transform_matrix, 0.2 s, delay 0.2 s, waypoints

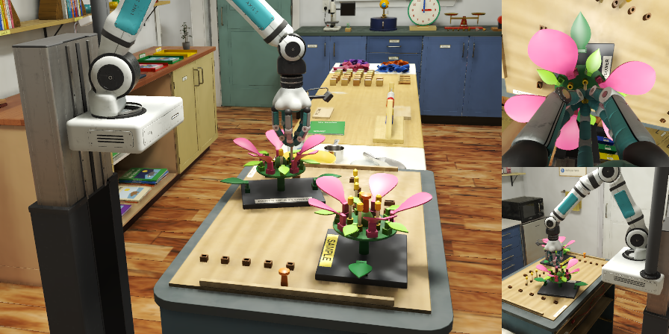R 508 119 174, 0 -1 -100, -61 -79 0, 7, tips 0 -11 147, 11 -4 147, 6 9 147, -7 9 147, -12 -4 146. Base. Camera 770 -1396 634, -23 92 -33, 97 23 -3
matrix: 0.793 -0.609 0.002 0.508 -0.609 -0.793 -0.005 0.119 0.005 0.003 -1.000 0.174; gripper: 0.007; thumb: 0.000 -0.011 0.147; index: 0.011 -0.004 0.147; middle: 0.006 0.009 0.147; ring: -0.007 0.009 0.147; little: -0.012 -0.004 0.146
base: 0.000 0.000 0.000

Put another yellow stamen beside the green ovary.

matrix: 0.793 -0.609 0.001 0.508 -0.609 -0.793 -0.004 0.119 0.004 0.003 -1.000 0.171; gripper: 0.000; thumb: 0.000 0.003 0.139; index: -0.002 0.000 0.138; middle: -0.004 -0.006 0.136; ring: 0.003 -0.005 0.136; little: 0.002 0.000 0.137
